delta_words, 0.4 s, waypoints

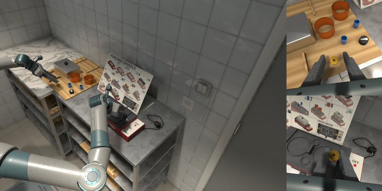R -94 818 846, 33 71 63, 89 -1 -46, 27. L -615 897 1206, 52 79 33, 54 0 -84, 51. Base. Camera 981, 3 65 76, 100 -5 0

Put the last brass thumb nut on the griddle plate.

R right 4 near 3 cw 1 close 6 L right 7 down 54 away 11 tipaway 0 B500500500
